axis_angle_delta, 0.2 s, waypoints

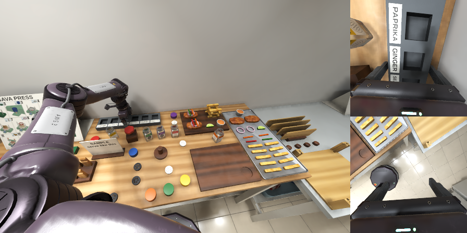R 362 -506 269, 0 0 -100, 0 -100 0, 110. L 546 530 20, 0 0 -100, 89 46 0, 110. Base. Head 20 44. Camera 132 28 620, 67 25 -70, 34 -94 0

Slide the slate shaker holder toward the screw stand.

right position: 0.0 0.0 0.0; rotation: 0.01 -1.00 -0.05 0.1
left position: 0.0 0.0 0.0; gripper: 9.3
